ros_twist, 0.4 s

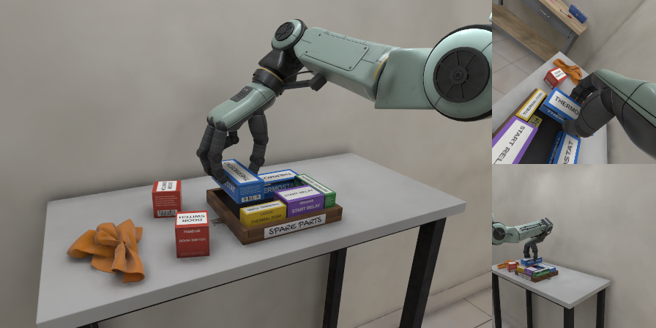R 638 -10 93, 1 3 -100, 34 94 3, 48, tips 19 22 148, 31 88 150, 8 88 150, -13 52 68. Camera 186 427 339, 65 -67 -35, -71 -70 1

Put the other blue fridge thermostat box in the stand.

twist: {linear: {x: -0.005, y: 0.000, z: -0.009}, angular: {x: -0.02, y: -0.02, z: 0.02}}
gripper: {position: 0.033}
thumb: {thumb_x: 0.000, thumb_y: 0.000, thumb_z: 0.000}
index: {index_x: 0.000, index_y: 0.000, index_z: 0.000}
middle: {middle_x: 0.000, middle_y: 0.000, middle_z: 0.000}
ring: {ring_x: 0.000, ring_y: 0.000, ring_z: 0.000}
